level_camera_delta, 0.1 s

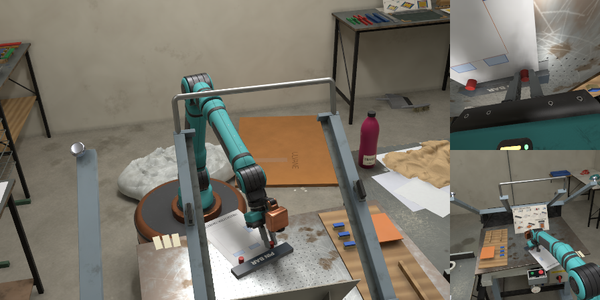R 89 1066 1241, 24 89 -38, 85 0 53, 17. Base. Camera 1090, -3 49 87, 100 6 0

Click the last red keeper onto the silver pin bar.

R500510499500500500484 B500500500
